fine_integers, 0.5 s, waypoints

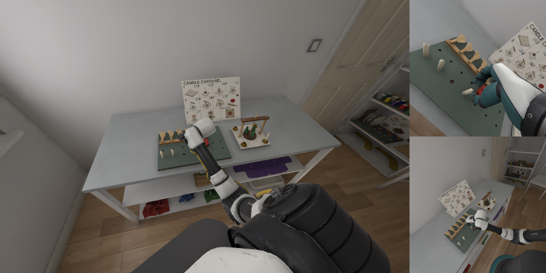R 513 -305 103, 0 0 -100, 99 -16 0, 24, tips 16 27 124, 24 67 125, 6 67 125, -10 40 66, -21 39 60. Base. Head -36 45. Camera 71 -51 683, 56 -42 -72, -59 -81 2
51300,-30494,10286,23929,20339,-7,2440,1560,2725,12386,2426,6662,12517,579,6667,12488,-967,4033,6591,-2143,3873,5950,0,0,0,-6259,7787

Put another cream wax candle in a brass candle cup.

51336,-30513,6364,23945,20331,-39,2452,1569,2693,12390,2426,6694,12519,575,6693,12488,-971,4037,6508,-2124,3871,5959,1,-9,1,-6253,7780
